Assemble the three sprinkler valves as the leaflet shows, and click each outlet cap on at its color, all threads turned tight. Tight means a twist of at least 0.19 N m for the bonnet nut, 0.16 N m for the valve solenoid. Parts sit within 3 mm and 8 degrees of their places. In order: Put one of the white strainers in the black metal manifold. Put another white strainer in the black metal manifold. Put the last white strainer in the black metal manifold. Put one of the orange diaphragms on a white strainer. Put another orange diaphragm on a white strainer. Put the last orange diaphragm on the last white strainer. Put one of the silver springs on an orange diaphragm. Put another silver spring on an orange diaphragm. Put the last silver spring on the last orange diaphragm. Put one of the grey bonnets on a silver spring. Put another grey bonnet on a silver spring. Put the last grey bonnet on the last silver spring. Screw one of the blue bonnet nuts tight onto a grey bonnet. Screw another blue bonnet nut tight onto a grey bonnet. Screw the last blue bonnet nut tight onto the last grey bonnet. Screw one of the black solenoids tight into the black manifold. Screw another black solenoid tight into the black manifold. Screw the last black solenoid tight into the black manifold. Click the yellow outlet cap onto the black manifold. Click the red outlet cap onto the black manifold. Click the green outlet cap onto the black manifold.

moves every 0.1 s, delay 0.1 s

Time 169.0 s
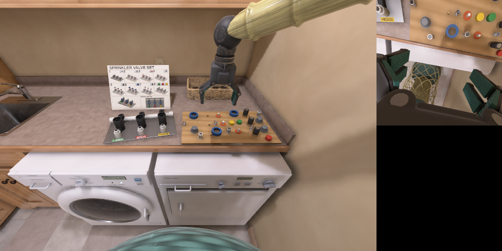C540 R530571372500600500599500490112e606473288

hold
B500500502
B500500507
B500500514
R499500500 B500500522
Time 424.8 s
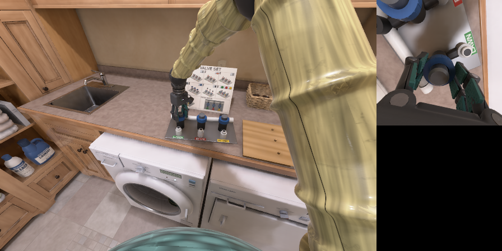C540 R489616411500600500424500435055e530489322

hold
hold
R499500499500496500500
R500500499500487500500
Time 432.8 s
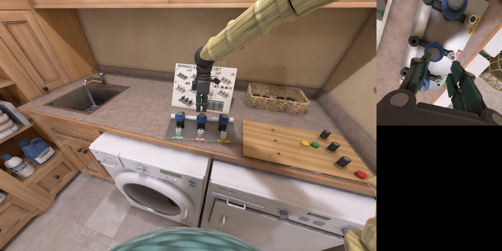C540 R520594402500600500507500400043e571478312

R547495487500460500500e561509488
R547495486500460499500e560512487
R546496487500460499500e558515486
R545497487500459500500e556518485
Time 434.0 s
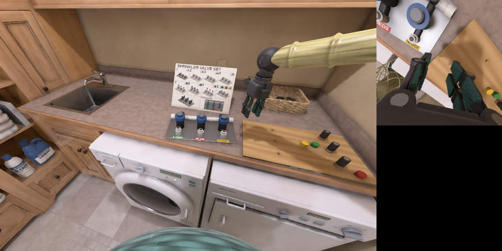C540 R578593385500600500596500526043e642502289

R513512496500488500500
R507510497500494499500
R502507499
hold
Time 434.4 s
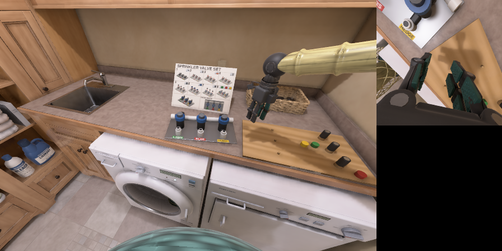C540 R582597383500600500593500538043e646505288

R498500500500500500500
hold
hold
hold
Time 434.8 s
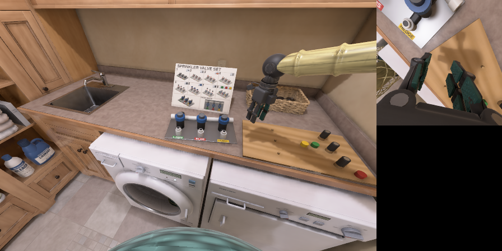C540 R582598384500600500593500538043e646506288

R499500500
R498500500
hold
hold
hold
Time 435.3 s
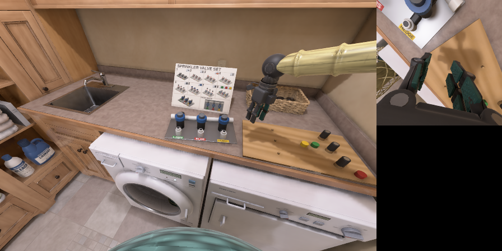C540 R581598384500600500593500538043e646505288

R499500500
Re488485498
Re477471497
Re473467496
R498499499e472469497
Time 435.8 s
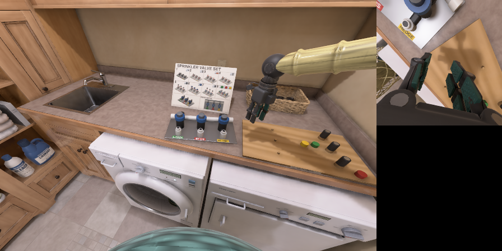C540 R581598384500600500593500538043e640499288

Re470470498
R501500500e469471498
Re467473498
Re466475499
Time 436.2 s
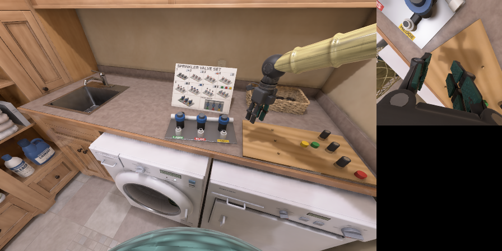C540 R581598383500600500593500538043e628487287

R498499500e464476500
Re464478501
Re464480501
Re463482502
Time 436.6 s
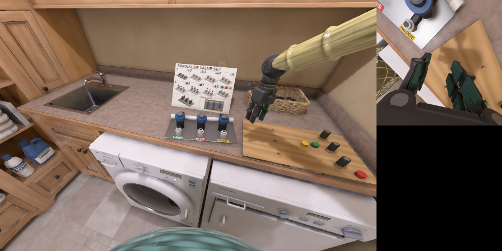C540 R581598384500600500593500538043e609474287

Re463483502
Re463485502
Re463488503
Re464490504
